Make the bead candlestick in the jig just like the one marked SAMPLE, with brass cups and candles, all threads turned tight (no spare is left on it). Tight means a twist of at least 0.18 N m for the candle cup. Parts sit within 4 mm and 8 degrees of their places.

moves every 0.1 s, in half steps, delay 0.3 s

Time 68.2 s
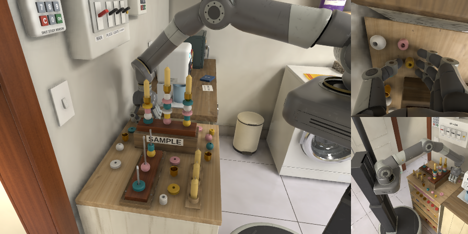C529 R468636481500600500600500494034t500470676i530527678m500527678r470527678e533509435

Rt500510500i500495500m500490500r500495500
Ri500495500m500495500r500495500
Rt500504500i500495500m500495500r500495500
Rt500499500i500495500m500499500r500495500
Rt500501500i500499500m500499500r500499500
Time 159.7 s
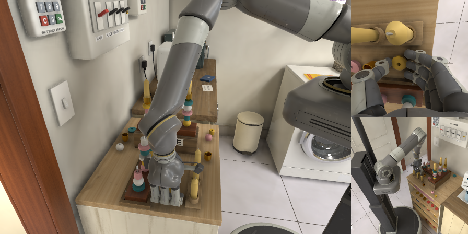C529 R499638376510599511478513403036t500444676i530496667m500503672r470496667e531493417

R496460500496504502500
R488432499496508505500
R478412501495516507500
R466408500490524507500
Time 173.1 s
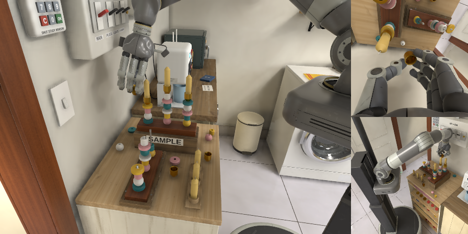C529 R463572431479596483510485402012t500482675i530518678m500517678r470512676e570474460

R519542399501454497500
R517548400498454496500
R514550404495454496500
R513554407493450495500e446556484
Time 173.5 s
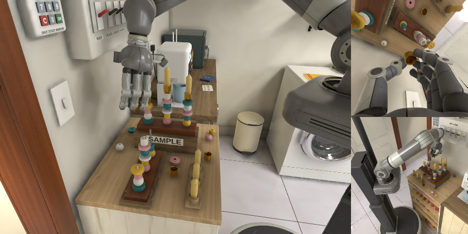C529 R468580408489597479544486411012t500482675i530518678m500517678r470512676e562478455

R512552412493450495500e447560481
R507548424493456495500
R504536444494466497500
R503524467495480498500
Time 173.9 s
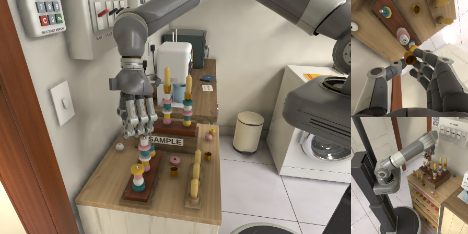C529 R471591387502596473573480435012t500482675i530518678m500517678r470512676e550489451

R501512486497490499500
hold
hold
R500500500
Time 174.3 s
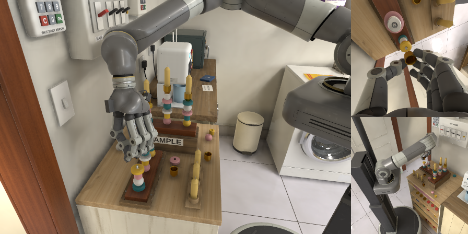C529 R472598378510595471584476451012t500482675i530518678m500517678r470512676e543496447

hold
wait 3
R500506500504500498500
R502514499506500499500
R501522497511500499500i500493497
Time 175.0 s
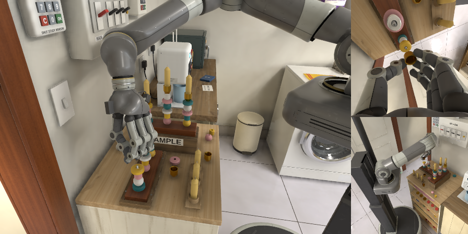C529 R471598378509595471584477450012t500482675i530518678m500517678r470512676e543496447

R499524498513500500500
R498522496509502500500
R501520497
R501516502
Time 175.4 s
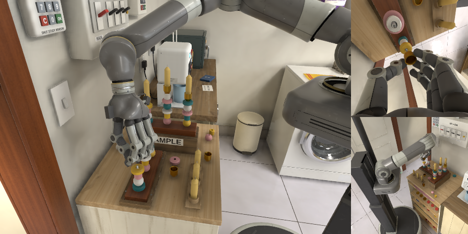C529 R472601378511597477583479449012t500482675i530517678m500517678r470512676e540496442

R501510502
R500504500
R500502500
R501500502
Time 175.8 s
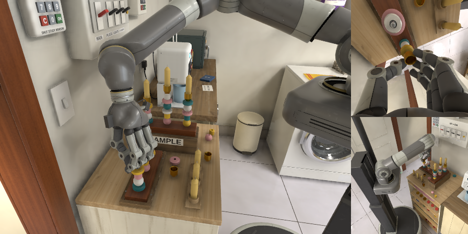C529 R471606378510597479583480448012t500482675i530517677m500516678r470512676e539497441

hold
hold
R500500504500530500500
R497500506500562500500
R498500510500578500500e519452497
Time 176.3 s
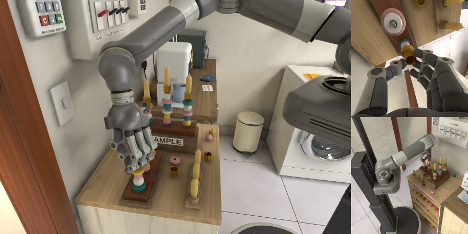C529 R471606378510597479581480445011t500482675i530517677m500516678r470512676e539497441

R499500512500588500500e521418466
R501500511500586500500e518422457
R501500511500576500500e515444465
R502500508500550500500
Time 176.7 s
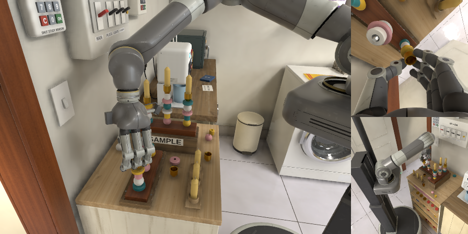C529 R470606380496597478534480408011t500482675i530517677m500516678r470512676e543487439

R502500504500520500500
R500500500500504500500
hold
Rt500505498i500494498
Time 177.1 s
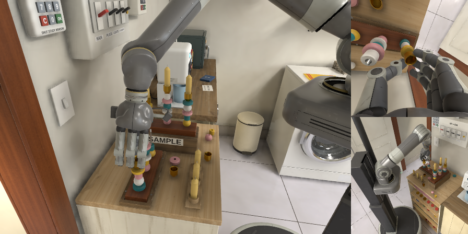C529 R470606381489597480505480402011t500482675i530517677m500516678r470512676e545478434

Rt500502499i500497499m500499499
Rt500499500i500501500m500501500
Rt500498500i500502500m500502500r500502500
Rt500497500i500503500m500503500r500504500
Rt500496500i500504500m500504500r500505500
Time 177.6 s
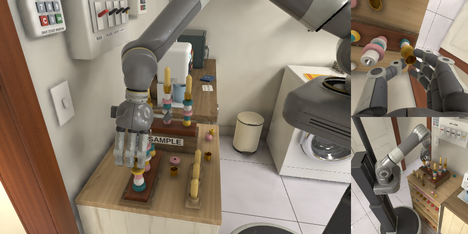C529 R470606381489597480505480402013t500481675i530518677m500517678r470512676e545478434

Rt500489500i500510500m500510500r500513501
Rr500512501
Rt500493501i500506501r500510502
Rr500506501
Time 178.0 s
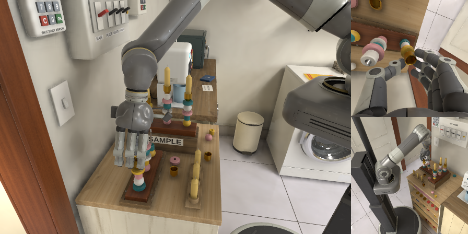C529 R470606381489597480505480402026t500475675i530525677m500524678r470520677e545479434

hold
R504500500507480496500t500499500
R511502499520452491500
R514504497528428494500
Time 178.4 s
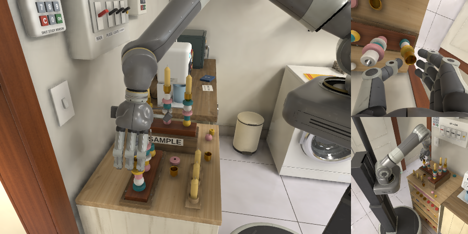C529 R470606381489597480505480402035t500470676i530529678m500528678r470528678e545479434

R513502495530408497500
R510500497523400501500
R504498498510400502500
R500500500502410499500
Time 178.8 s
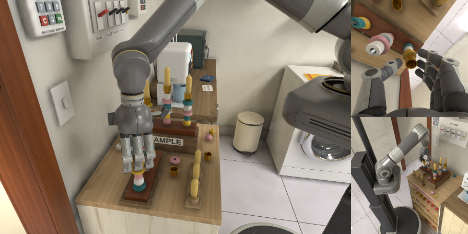C529 R473607381500600496554496416036t500469676i530529678m500528678r470528678e541480427

R498500501500424500500
R499500498500450500500
R501500497500480500500
hold
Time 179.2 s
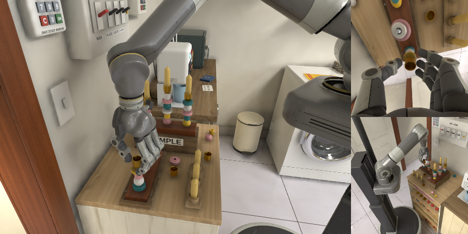C529 R473607381500600500595500470036t500469675i530529678m500528678r470528678e540482427

hold
Ri500498500r500499500
Rt500504501i500494500m500496501r500495500
hold
Rt500504500i500494500m500496500r500495500
Rt500506500i500496500m500498500r500495500
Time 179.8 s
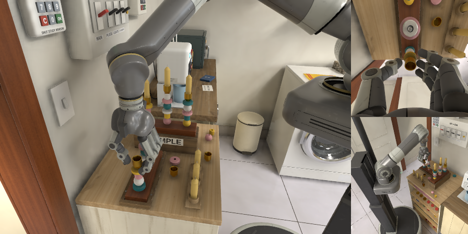C529 R473607380500600500598500478036t500469676i530528678m500528678r470528678e540482427

Rt500502499i500499499m500498499r500499500
Rt500505498i500499499m500496499r500499499
Rt500507497i500497498m500494498r500498498
Rt500507497r500497499
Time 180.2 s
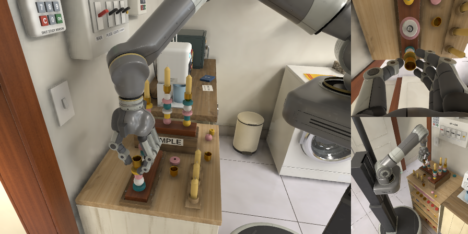C529 R473607380500600500598500478026t500476675i530521678m500525678r470522678e540482427

Rt500507498i500496499m500493498r500497499
hold
R501498502500518500500
R501498502500548500500m500492498r500499500
R503500501500574500500i500499500e503478471
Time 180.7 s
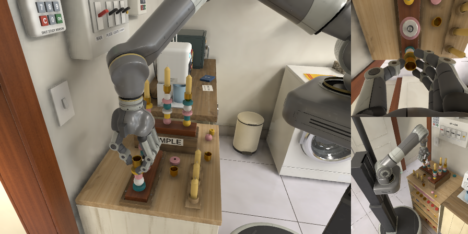C529 R473607380500600500598500478024t500478674i530518676m500525678r470519676e540482427

R503500501500590500500r500499500e503464446
R503498501502598499500t500506498
R503498501503602501500r500499500
R503498501501602502500
